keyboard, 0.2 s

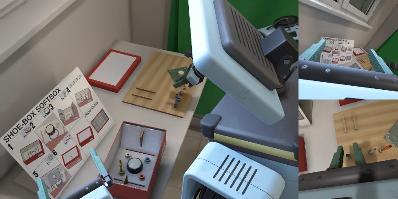R 125 884 1040, -63 73 25, 36 -1 93, 25. L -169 556 373, -45 7 89, 86 -24 45, 110. Base. Camera 1027, 0 69 73, 100 0 0

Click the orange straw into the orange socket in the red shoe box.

R> d27 w41 e6 j1
